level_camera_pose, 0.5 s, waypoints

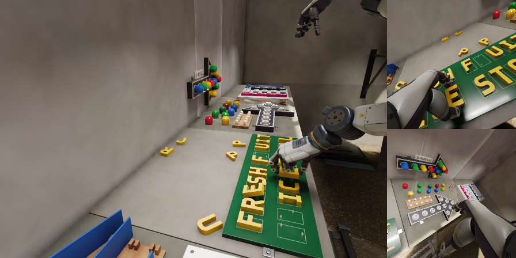R 489 -48 1015, 0 100 0, -25 0 97, 96, tips 15 -12 123, 21 106 124, 4 106 125, -13 107 122, -28 104 102. L 290 366 600, 9 97 23, 94 -1 -34, 50, tips 15 -14 124, 23 -80 125, 6 -80 125, -10 -43 56, -22 -42 51. Base. Camera 413, -1 34 94, 100 3 0
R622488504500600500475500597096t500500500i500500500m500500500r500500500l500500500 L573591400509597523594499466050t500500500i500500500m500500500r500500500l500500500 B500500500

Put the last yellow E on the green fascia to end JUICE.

L573595400509597523594499466036t500484498i499509499m501507499l501501501
